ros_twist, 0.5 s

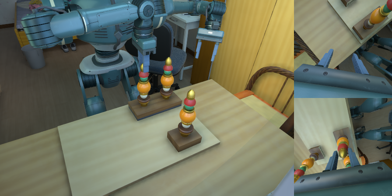R 337 33 1016, 0 0 -100, -100 5 0, 32. L 306 357 969, 27 -32 -91, -77 -64 0, 60. Base. Camera 958 -255 1404, -71 34 -62, 44 90 0

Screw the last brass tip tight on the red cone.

right_twist: {linear: {x: 0.000, y: 0.000, z: 0.000}, angular: {x: 0.00, y: 0.00, z: -1.84}}
right_gripper: {position: 0.000}
left_twist: {linear: {x: 0.000, y: 0.000, z: 0.000}, angular: {x: 0.00, y: 0.00, z: 0.00}}
left_gripper: {position: 0.060}
cmd_vel: {linear: {x: 0.000, y: 0.000}, angular: {z: 0.000}}
